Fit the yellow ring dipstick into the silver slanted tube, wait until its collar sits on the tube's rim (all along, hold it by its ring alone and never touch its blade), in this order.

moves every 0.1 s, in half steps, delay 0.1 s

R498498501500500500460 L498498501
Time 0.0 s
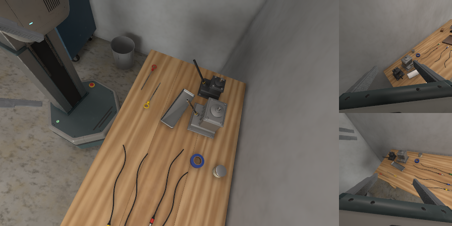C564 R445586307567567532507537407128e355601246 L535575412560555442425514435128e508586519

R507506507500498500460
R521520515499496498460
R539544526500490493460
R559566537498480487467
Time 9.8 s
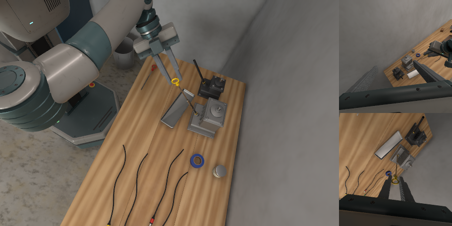C564 R526630340553579469585452522026e447578288 L535575412560555442425514435128e508586519

R542576500
R546582502
R544582500
R540572501
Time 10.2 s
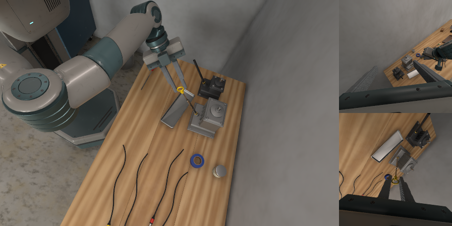C564 R533643340552579468585452522026e450586290 L535575412560555442425514435128e508586519

R530558501
R517534500
hold
hold
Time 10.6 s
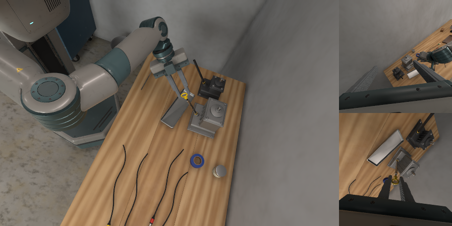C564 R539652341553579468585452522026e453593293 L535575412560555442425514435128e508586519

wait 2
R497498500
R500502500
R502506499
R504510499
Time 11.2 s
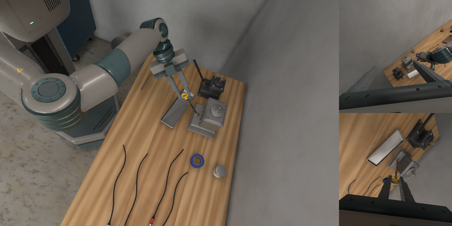C564 R539653341553579469585452522026e453593293 L535575412560555442425514435128e508586519

R507514500
R507516500
R507516500
R507516500
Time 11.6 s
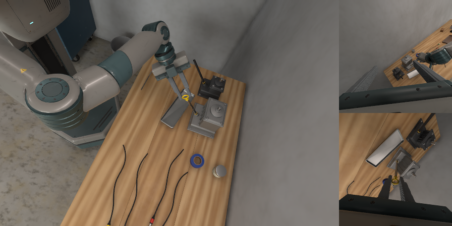C564 R540655341553579468585452522026e453595294 L535575412560555442425514435128e508586519

R507518500
R510520500
hold
R507520500
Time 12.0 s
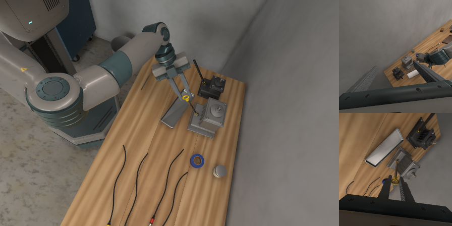C564 R541656340553578467585451522027e454596295 L534574413560555442425515435128e508586519

R507518500504498502500
hold
hold
hold
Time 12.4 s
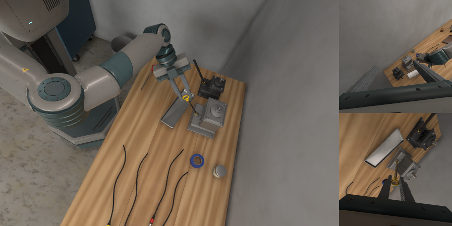C564 R541657341553579468585452521027e454596295 L535575413560555442425514435128e508586519

R502508499
R500504500
R497500500
R497496500
hold
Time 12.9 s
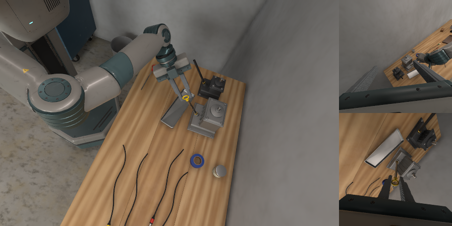C564 R541657341553579468585452521026e454596295 L535575412560555442425514435128e508586519

hold
hold
R497496500500500500534
hold
hold
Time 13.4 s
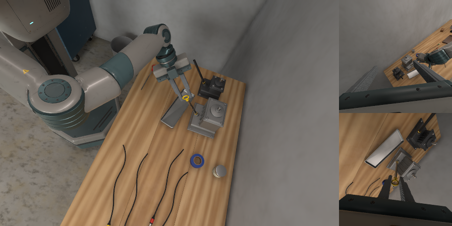C564 R542657341553579469585452521031e454596295 L535575412560555442425514435128e508586519

hold
R490488503
R479472505
R468448511
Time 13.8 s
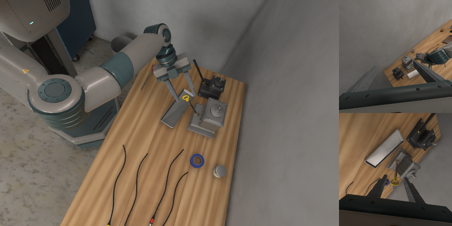C564 R541657341553579469585452521060e454596295 L535575412560555442425514435128e508586519

R456424514
R450410516
R450402516
R456412514
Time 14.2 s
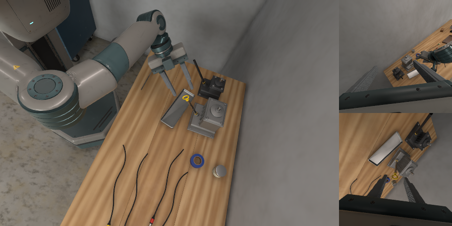C564 R535646343553579469585451522060e452589293 L535575412560555442425514435128e508586519

R468430511
R480454507
R490476503
R494488502
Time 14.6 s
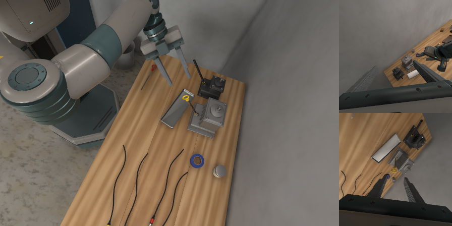C564 R530634345553579469585452522060e451581292 L535575413560555442425514435128e508586519

hold
hold
hold
hold
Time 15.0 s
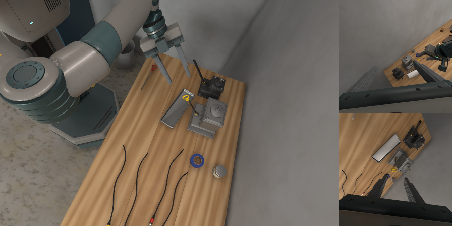C564 R530633345553579469585452521060e451581293 L535575412560555442425514435128e508586519

hold
hold
hold
R496498498
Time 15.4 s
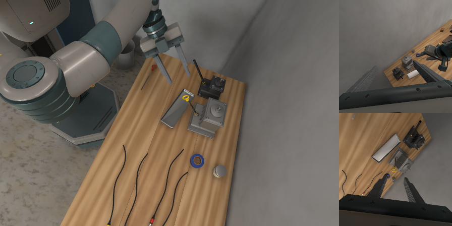C564 R529633345553579469585452521060e451581293 L535575412560555442425514435128e508586519

hold
hold
hold
hold
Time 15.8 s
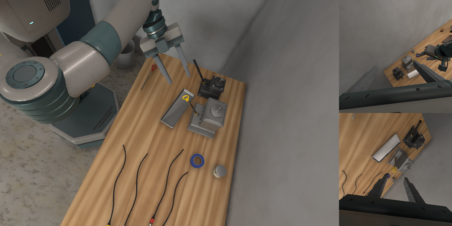C564 R529633345553579469585452521060e451581292 L535575412560555442425514435128e508586519

hold
hold
hold
hold
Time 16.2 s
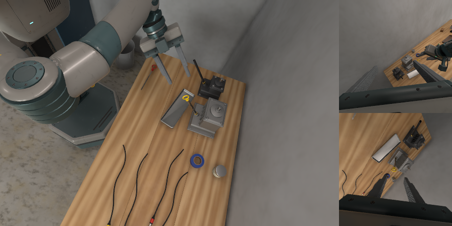C564 R529633345553579469585452521060e451581292 L535575412560555442425514435128e508586519

done
